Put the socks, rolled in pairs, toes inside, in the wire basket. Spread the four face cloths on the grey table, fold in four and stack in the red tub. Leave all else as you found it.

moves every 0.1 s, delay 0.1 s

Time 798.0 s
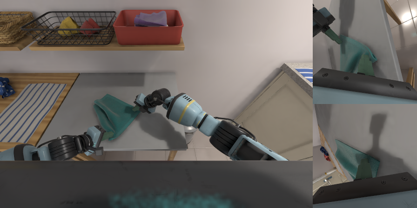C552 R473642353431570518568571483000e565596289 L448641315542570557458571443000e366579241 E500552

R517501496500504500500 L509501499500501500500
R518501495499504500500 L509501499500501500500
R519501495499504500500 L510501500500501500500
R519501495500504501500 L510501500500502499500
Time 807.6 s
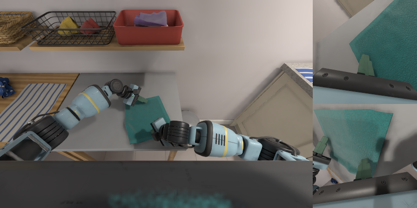C552 R499640318459582540549557434000e596600277 L488642368567572518460554426000e415589291 E500552

R500502500
R500503500500500500500
R500504500
R500504500
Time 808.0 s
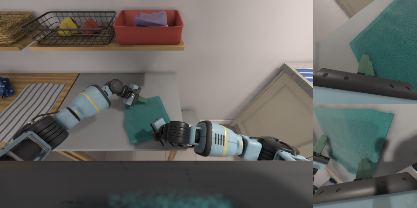C552 R499641318459582540549557434000e596600277 L488642368567572518460555426000e415589291 E500552

R500504500
R500504500
R500504500
R500504500
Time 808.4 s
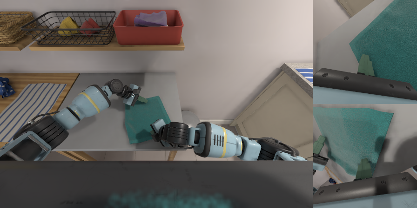C552 R499643318459582540549557435000e596601276 L488642368567572518460555426000e415589291 E500552

R500500500 L500500500
hold
hold
hold
hold
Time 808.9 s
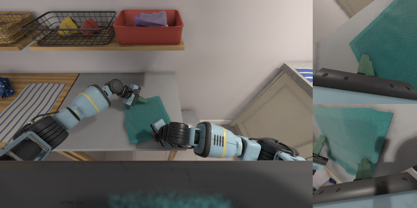C552 R499642318459582540549557434000e596601276 L488641367567572517460554426000e415589291 E500552

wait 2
R501501501 L499501500
R502501501 L498501499500499500500
R503501501500499499500 L497501498500498500500
R503501501 L496501497500498500500
R504501501500499500500 L495501497501498500500
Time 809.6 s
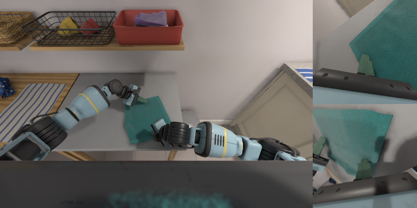C552 R500642318459582540550557435000e597601276 L487642367566572519461555426000e414589291 E500552

R505501502 L494501496501498500500
R505501502500499500500 L492501495500497500500
R506501502500499500500 L490501495500496500500
R506501503500498500500 L490501495501496500500
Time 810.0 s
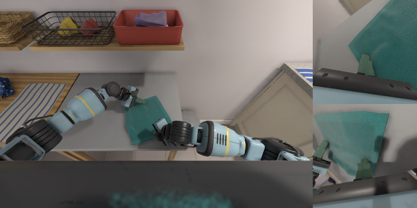C552 R502643319458582540551557436000e599600276 L485642365566572522464555425000e409590288 E500552

R507501504 L490501494501496500500
R507501504501498500500 L489501493500496500500
R507501503501498501500 L490501493500496500500
R507501503500498501500 L491501493500496500500
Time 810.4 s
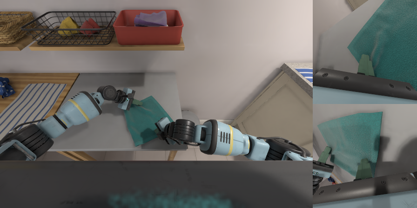C552 R504642320457581539552558438000e602599275 L480642363564572527469556423000e403591284 E500552

R507501503 L492501492500496499500
R508501504500499500500 L493501492501496499500
R507501503500498500500 L495501491501496500500
R507501503500498500500 L496501491500496500500
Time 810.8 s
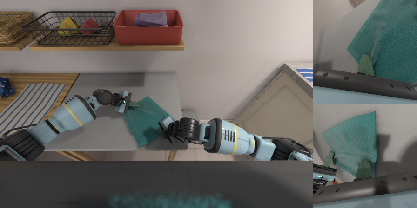C552 R507642321455581538553559439000e605597275 L477642359563571531475557422000e398592280 E500552

R507501503500498500500 L496501491500496500500
R507501504 L496501490500496500500
R506501504501499500500 L496501489501497500500
R507501504501498500500 L497501488501497500500
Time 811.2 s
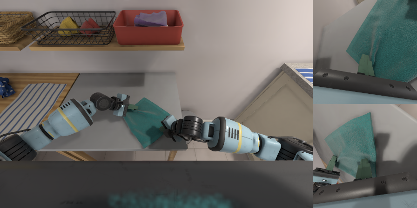C552 R510642322453580537555559441000e608595274 L475642355561570536480558421000e394592276 E500552

R507501504e507493501 L497501488500496500500
R507501503500499500500 L498501488500496500500
R507501503500498500500 L498501488500496500500
R507501503500498501500 L498501487500496500500e492500491
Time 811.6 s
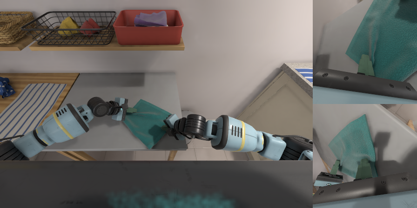C552 R513642324452580537556560442000e610593274 L473642350559570540484559421000e390593271 E500552

R507501502 L499501487501497500500
R507501501500499500500 L499501488501497500500
R507501500500498500500 L500500487500497500500
R506501499 L501501486500497500500
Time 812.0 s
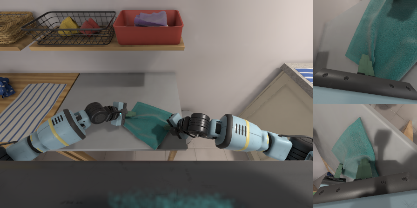C552 R516642325451579536556561444000e613591273 L473642345557569544488560421000e387593267 E500552

R507501499500499500500 L502501485500496500500
R507501499500498500500 L503500484500496500500
R507501499 L504501484501497500500
R507501499500499500500 L505501484501497500500
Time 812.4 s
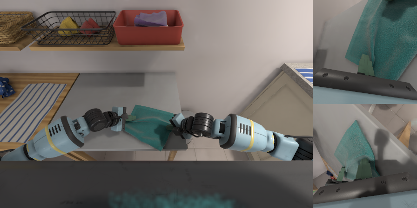C552 R519642324449579535558561446000e616590272 L473642338555569547493560420000e385596261 E500552

R508501498501499500500 L505500484500497500500
R507501498500498500500 L505500485500497500500
R505501498 L505501487500497500500
R505501499500499500500 L504501490
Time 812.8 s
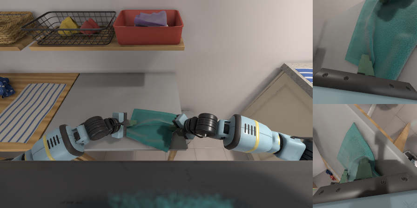C552 R522642324448578534558562447000e619588271 L475642331553568550496561421000e385599256 E500552

L502501493500499500500
R502501499 L501501495500499500500
hold
hold
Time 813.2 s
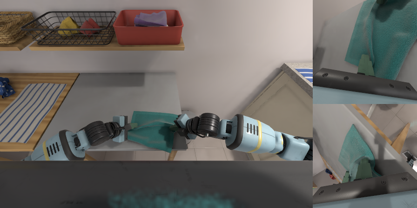C552 R524642323448578534559562448000e620587270 L476642327551568552498561421000e386601253 E500552

hold
R500499500 L500498500
R501496500500500500500 L500496500
R501492500 L499492500
R501489500e504493503 L499489500
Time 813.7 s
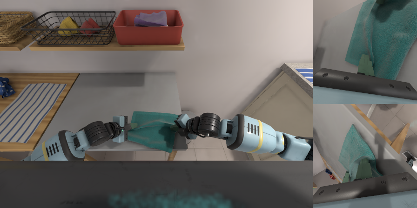C552 R524641323448578534559562448000e620587270 L476641327551568552498561421000e386600253 E500552

R501488500 L499488500
R501489500 L498489500
R501491500 L499491500
R501494500 L499494500
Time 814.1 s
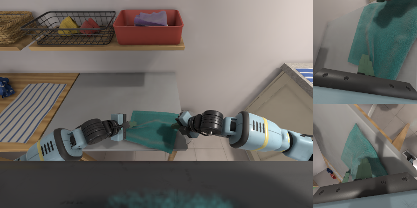C552 R525636323448578534559562448000e622584270 L476636327551568552498561421000e384599254 E500552

hold
hold
R500500500 L500500500
hold
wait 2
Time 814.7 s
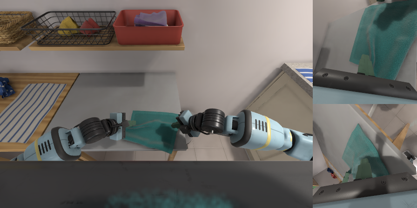C552 R525635323448578534559562448000e622584271 L475634327551568552498561421000e384598255 E500552

hold
L498501499
L496502497
L496502497
L496502497500499500500
L496502497
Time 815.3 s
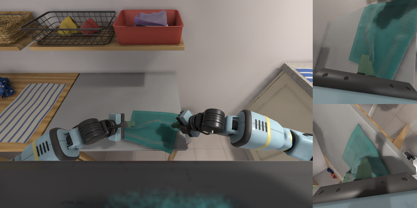C552 R525635323448578534559562448000e622584271 L474635326551568552498561421000e383597254 E500552

L496502496
L496502497
L496503497
L496504497501499500500
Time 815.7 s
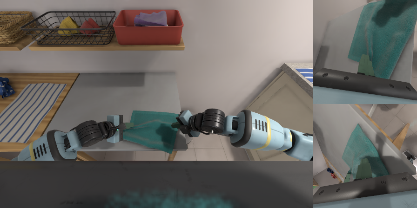C552 R525635323448578534559562448000e622584271 L472635325551568552499561421000e381597252 E500552

L496504497
L497504498
L498504499
L499505500
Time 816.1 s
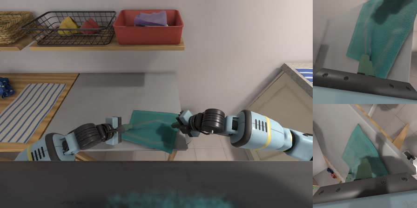C552 R525635323448578534559562448000e622584271 L471637323550568553500562422000e380597250 E500552

L500506500
L500506500
L500506500
L501506500
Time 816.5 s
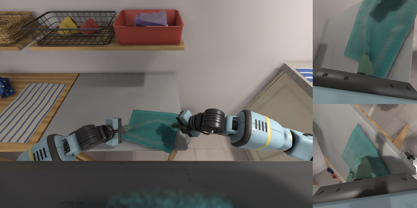C552 R525635323448578534559562448000e622584271 L470639323550568553500562422000e380597249 E500552

L501506500
L500506500
L500499500
L500499500
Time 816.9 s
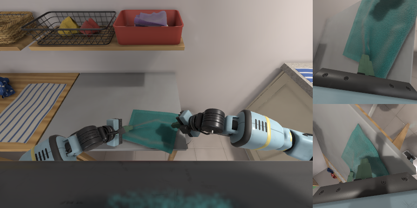C552 R525635323448578534559562448000e622584271 L471641324551567554500563422000e381598249 E500552

hold
hold
hold
hold
L500501499
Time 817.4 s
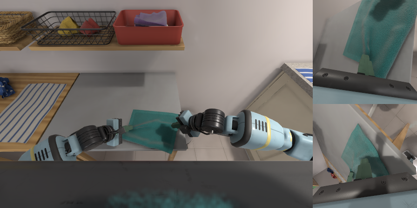C552 R525635323448578534559562448000e622584271 L471640323550568553500562422000e381598249 E500552

L500501498499500500500
L500501496
L500501495
L500501494500499501500
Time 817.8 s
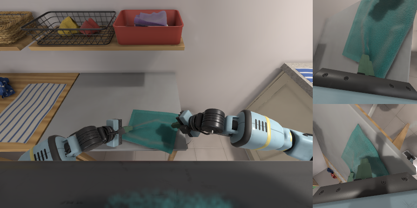C552 R525635323448578534559562448000e622584271 L471641322551568553500562421000e381597248 E500552

L500501492
L501501489499498500500
L501501488499497500500
L502501487500498500500
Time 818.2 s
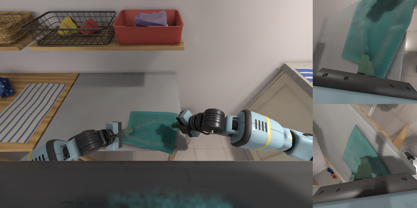C552 R525635323448578534559562448000e622584271 L471641319549569554502561421000e380598246 E500552

L502501487500498500500
L501501486500497500500
L502501485500497500500
L502501484500497500500
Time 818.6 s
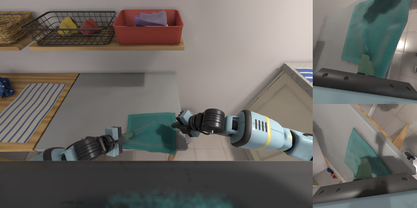C552 R525635323448578534559562448000e622584271 L471641313547568556505562421000e381600241 E500552

L502501485
L502501486499498500500
L502501487499497500500
L502501487
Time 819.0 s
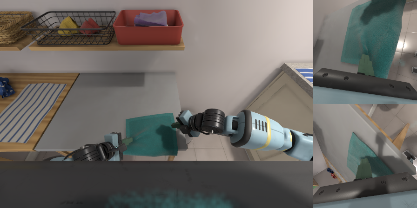C552 R525635323448578534559562448000e622584271 L472641307545568557507561421000e381602236 E500552

L502500488500498501500
L501500490500498501500
L501501492500498500500
L501501495
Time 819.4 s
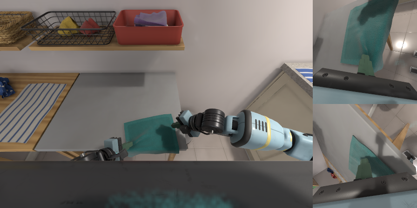C552 R525635323448578534559562448000e622584271 L473641302543569559509562422000e382603232 E500552

L501501496
hold
hold
hold
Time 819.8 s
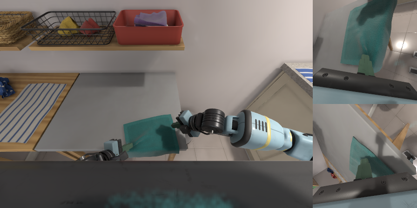C552 R525635323448578534559562448000e622584271 L473641300542568559510562422000e383604230 E500552

hold
hold
hold
hold
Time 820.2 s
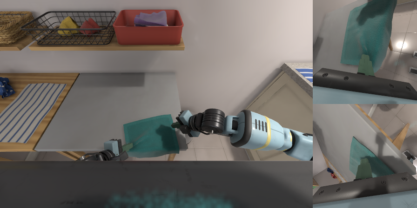C552 R525635323448578534559562448000e622584271 L473641300542568559510562422000e383604230 E500552

hold
hold
hold
hold
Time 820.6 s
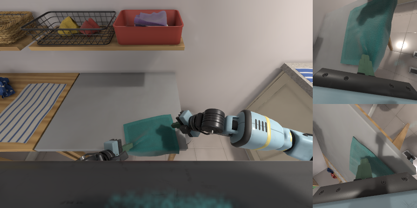C552 R525635323448578534559562448000e622584271 L473641300542568559510562422000e383604230 E500552

hold
hold
hold
hold
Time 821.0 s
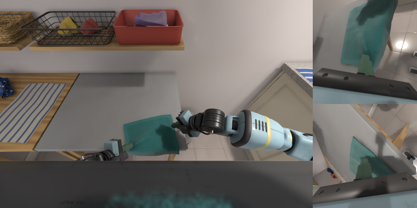C552 R525635323448578534559562448000e622584271 L473641300542568559510562422000e383604230 E500552

hold
hold
hold
hold
